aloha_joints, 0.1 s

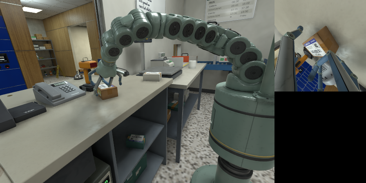R joints -9 22 -24 4 -25 28 -8, 660 301 976, 61 -30 -73, 44 90 0, 129, tips 0 -101 191, -38 12 116, 33 45 192, -33 45 192, -95 -31 192. Torso joints 72. Camera 135 767 1167, 52 -79 -32, -84 -53 -6
[-0.164, 0.382, -0.413, 0.065, -0.437, 0.497, -0.139, 0.71, 0.000, -0.101, 0.191, -0.038, 0.012, 0.116, 0.033, 0.045, 0.192, -0.033, 0.045, 0.192, -0.095, -0.031, 0.192, 0.072]

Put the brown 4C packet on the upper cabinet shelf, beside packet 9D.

[-0.161, 0.383, -0.416, 0.069, -0.437, 0.492, -0.127, 0.71, 0.000, -0.101, 0.191, -0.038, 0.012, 0.116, 0.033, 0.045, 0.192, -0.032, 0.044, 0.192, -0.095, -0.031, 0.192, 0.072]
